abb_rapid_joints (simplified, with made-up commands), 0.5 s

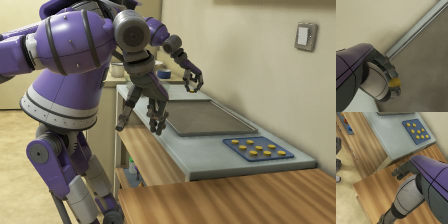R joints 139 118 -107 133 99 -88 -37, 236 -382 179, -15 -21 -97, 56 79 -26, 96, tips 15 -12 123, 23 106 124, 6 106 125, -10 40 66. L joints 92 111 -98 127 51 -36 47, 329 442 93, 0 0 -100, -98 -18 0, 17, tips 16 -32 124, 23 -64 125, 6 -64 124, -11 -42 57. Torso joints 478. Base. Camera 360 -1107 441, -8 95 -29, 99 11 7
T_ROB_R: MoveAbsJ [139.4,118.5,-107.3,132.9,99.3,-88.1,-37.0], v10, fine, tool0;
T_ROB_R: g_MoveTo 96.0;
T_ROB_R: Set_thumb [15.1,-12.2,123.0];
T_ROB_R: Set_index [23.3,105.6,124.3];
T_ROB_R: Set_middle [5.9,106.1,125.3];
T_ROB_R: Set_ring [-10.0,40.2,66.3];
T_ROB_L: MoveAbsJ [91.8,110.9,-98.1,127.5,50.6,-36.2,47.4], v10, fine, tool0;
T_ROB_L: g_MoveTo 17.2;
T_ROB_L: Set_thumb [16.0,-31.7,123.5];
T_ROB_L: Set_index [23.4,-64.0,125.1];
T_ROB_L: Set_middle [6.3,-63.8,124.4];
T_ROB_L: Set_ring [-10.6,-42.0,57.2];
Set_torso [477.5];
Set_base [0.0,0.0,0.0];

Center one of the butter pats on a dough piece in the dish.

T_ROB_R: MoveAbsJ [139.4,118.6,-107.1,133.0,99.3,-88.3,-37.0], v10, fine, tool0;
T_ROB_R: Set_thumb [14.9,-11.9,123.1];
T_ROB_R: Set_index [22.6,105.6,124.3];
T_ROB_R: Set_middle [5.4,106.2,125.3];
T_ROB_R: Set_ring [-10.0,40.2,66.2];
T_ROB_L: MoveAbsJ [82.0,125.6,-99.4,114.9,95.3,-17.4,-4.4], v300, fine, tool0;
T_ROB_L: g_MoveTo 2.6;
T_ROB_L: Set_thumb [15.7,-35.8,122.3];
T_ROB_L: Set_index [23.5,-61.6,124.7];
T_ROB_L: Set_middle [6.3,-61.7,123.6];
T_ROB_L: Set_ring [-10.7,-42.0,57.1];
Set_base [0.0,0.1,0.0];
